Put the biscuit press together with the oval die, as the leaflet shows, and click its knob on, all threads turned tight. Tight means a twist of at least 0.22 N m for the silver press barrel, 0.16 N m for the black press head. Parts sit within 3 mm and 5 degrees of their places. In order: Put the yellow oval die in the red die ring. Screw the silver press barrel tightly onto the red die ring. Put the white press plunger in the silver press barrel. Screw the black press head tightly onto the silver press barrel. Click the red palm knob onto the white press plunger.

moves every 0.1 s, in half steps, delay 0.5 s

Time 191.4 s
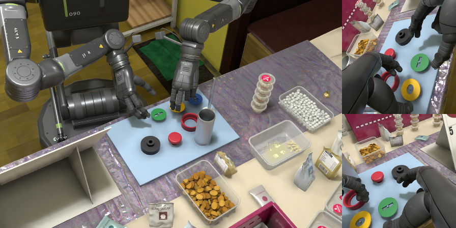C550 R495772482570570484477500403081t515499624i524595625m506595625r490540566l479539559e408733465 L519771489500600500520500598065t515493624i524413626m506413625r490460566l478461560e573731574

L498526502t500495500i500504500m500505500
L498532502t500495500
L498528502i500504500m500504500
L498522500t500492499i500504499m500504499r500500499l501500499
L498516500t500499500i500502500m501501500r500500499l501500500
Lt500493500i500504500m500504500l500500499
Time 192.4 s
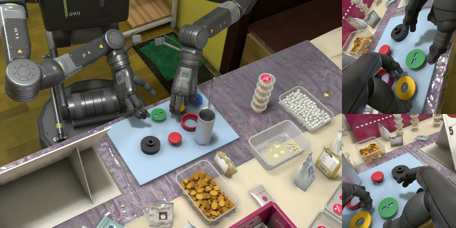C550 R495772482570570484477500403081t515499624i524595625m506595625r490540566l479539559e408733465 L519779489500600500520500598049t515484624i524420625m506420625r490460566l479461559e573733574

Lt500494500i500506500m500506500l500500499
L498498500500502500500t500488500i500512500m500511500
Lt500488500i500512500m500512500
Lt500498500i500499500m500499500r500500499
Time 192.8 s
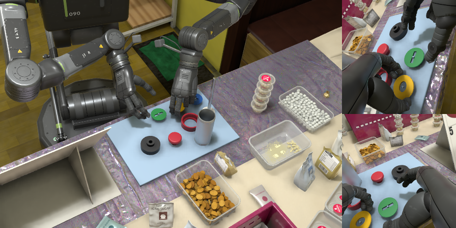C550 R495772482570570484477500403081t515499624i524595625m506595625r490540566l479539559e408733465 L519780489500600500520500598053t515487624i524419625m506419625r490460566l479461560e573733575

Lt500494499i499499499m500499499r500500498l500500498
Lr500500497
Lt501492499i500505499m500505499r500500497l501500497
Lr500500497l501499498
